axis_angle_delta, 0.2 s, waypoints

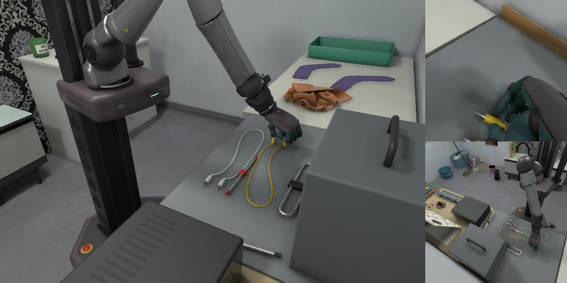R 486 348 16, -9 21 -97, 93 36 0, 6, tips 17 32 106, 18 62 107, 6 43 74, -10 40 66, -21 39 60. Base. Camera 899 -424 522, -59 62 -52, 73 69 -2

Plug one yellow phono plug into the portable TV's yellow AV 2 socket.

position: 0.6 -0.3 -1.4; rotation: -0.13 -0.27 0.96 1.4; gripper: 0.6; thumb: 0.0 0.0 0.0; index: 0.0 0.0 0.0; middle: 0.0 0.0 0.0; ring: 0.0 0.0 0.0; little: 0.0 0.0 -0.1
base: 0.0 0.0 0.0
